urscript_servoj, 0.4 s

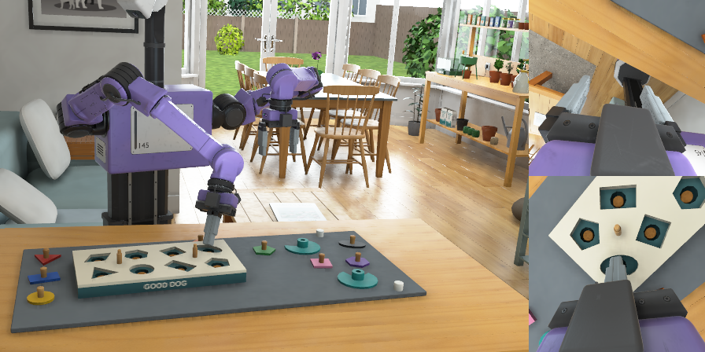R joints 122 -10 39 78 -47 -74 136, 581 -40 69, 34 -36 -87, -72 -70 0, 0. L joints 168 72 36 131 -23 -117 89, 350 281 229, 0 0 -100, 0 -100 0, 94. Torso joints 803. Base. Camera 1970 -671 658, -84 47 -26, 48 88 5
servoj([2.1332, -0.1669, 0.6732, 1.3588, -0.8243, -1.2935, 2.3810]) # right
rq_move(255) # right
servoj([2.9323, 1.2575, 0.6231, 2.2873, -0.3964, -2.0335, 1.5482]) # left
rq_move(0) # left
set_torso([0.803])
set_base([0.000, 0.000, 0.0000])

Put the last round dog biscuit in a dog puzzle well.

servoj([2.1017, -0.1870, 0.6495, 1.3485, -0.8450, -1.2605, 2.3898]) # right
servoj([2.9335, 1.2599, 0.6218, 2.2880, -0.3970, -2.0349, 1.5486]) # left
set_base([0.000, 0.000, -0.0005])
